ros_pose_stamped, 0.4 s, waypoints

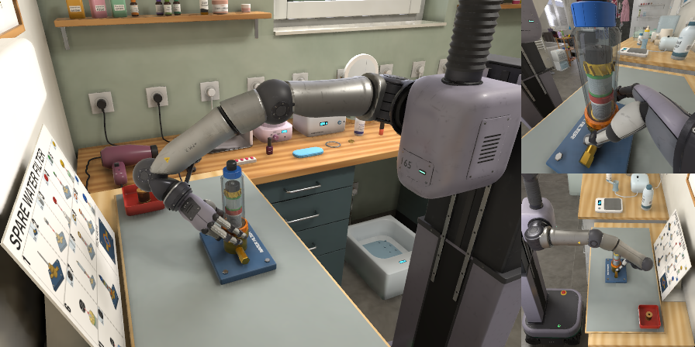R 467 -127 81, -74 -2 -67, -3 100 0, 73, tips 13 -3 104, 20 82 105, 5 82 105, -8 34 55. Base. Camera 652 501 533, -33 -83 -45, -93 37 -1
pose: {position: {x: 0.4671, y: -0.1266, z: 0.0808}, orientation: {x: 0.016, y: -0.913, z: 0.006, w: 0.407}}
gripper: {position: 0.0726}
thumb: {thumb_x: 0.0125, thumb_y: -0.0032, thumb_z: 0.1044}
index: {index_x: 0.0200, index_y: 0.0822, index_z: 0.1053}
middle: {middle_x: 0.0049, middle_y: 0.0817, middle_z: 0.1053}
ring: {ring_x: -0.0082, ring_y: 0.0339, ring_z: 0.0555}
base: {forward: 0.0000, left: 0.0000, turn_left: 0.000}

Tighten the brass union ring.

pose: {position: {x: 0.4672, y: -0.1261, z: 0.0738}, orientation: {x: 0.015, y: -0.914, z: 0.005, w: 0.406}}
gripper: {position: 0.0729}
thumb: {thumb_x: 0.0125, thumb_y: -0.0033, thumb_z: 0.1044}
index: {index_x: 0.0200, index_y: 0.0824, index_z: 0.1053}
middle: {middle_x: 0.0049, middle_y: 0.0819, middle_z: 0.1053}
ring: {ring_x: -0.0083, ring_y: 0.0340, ring_z: 0.0551}
base: {forward: -0.0001, left: -0.0001, turn_left: 0.000}
